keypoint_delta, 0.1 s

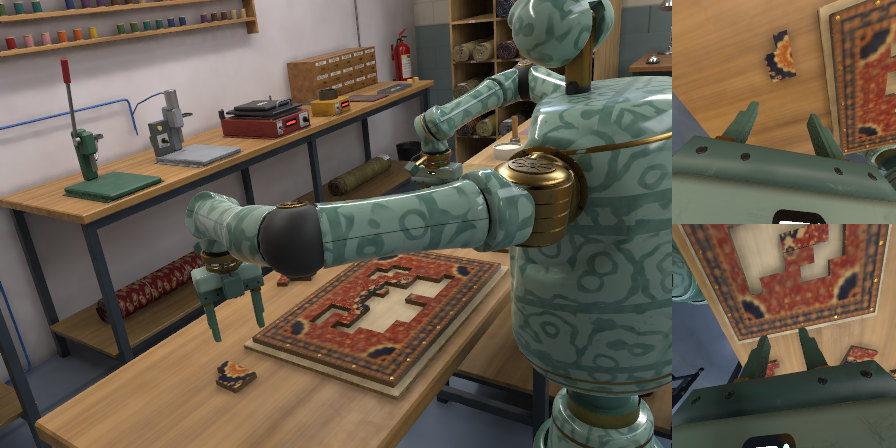R 187 495 1290, -1 100 1, -81 -1 58, 41. L -235 514 888, 1 100 -1, 91 -1 41, 69. Base. Camera 1511, -4 36 93, 99 12 0

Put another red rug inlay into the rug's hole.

R538500521502500501502501501 L476544521486500518506498484
